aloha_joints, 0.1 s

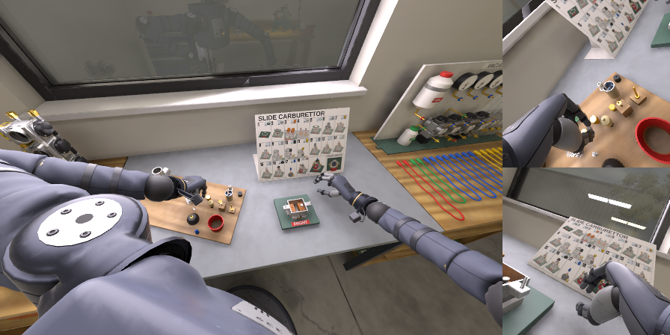R joints 65 22 -106 56 29 33 60, 624 24 48, 12 69 -72, 49 59 64, 23, tips 15 28 124, 23 65 125, 6 66 125, -10 41 66, -22 39 59. L joints 69 105 -115 138 11 -42 83, 307 394 67, 0 0 -100, -98 -18 0, 0, tips 15 -37 124, 16 -58 125, 6 -44 68, -10 -41 61, -22 -40 55. Torso joints 722. Base. Head 32 48. Camera 115 42 632, 57 36 -74, 54 -84 0
[1.196, 1.834, -2.002, 2.413, 0.194, -0.735, 1.452, 0.00, 0.015, -0.037, 0.124, 0.016, -0.058, 0.125, 0.006, -0.044, 0.068, -0.010, -0.041, 0.061, -0.022, -0.040, 0.055, 1.143, 0.379, -1.846, 0.984, 0.500, 0.577, 1.040, 0.24, 0.015, 0.028, 0.124, 0.023, 0.065, 0.125, 0.006, 0.066, 0.125, -0.010, 0.041, 0.066, -0.022, 0.039, 0.059, 0.722, 0.000, 0.000, 0.000, 0.566, 0.838]

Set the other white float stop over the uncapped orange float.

[1.228, 1.687, -1.901, 2.364, 0.347, -0.857, 1.444, 0.00, 0.015, -0.039, 0.123, 0.016, -0.055, 0.124, 0.006, -0.044, 0.067, -0.010, -0.041, 0.061, -0.021, -0.040, 0.055, 1.143, 0.376, -1.848, 0.980, 0.500, 0.579, 1.042, 0.24, 0.015, 0.028, 0.124, 0.023, 0.065, 0.125, 0.006, 0.065, 0.125, -0.010, 0.041, 0.066, -0.021, 0.039, 0.059, 0.722, 0.000, 0.000, 0.000, 0.565, 0.838]
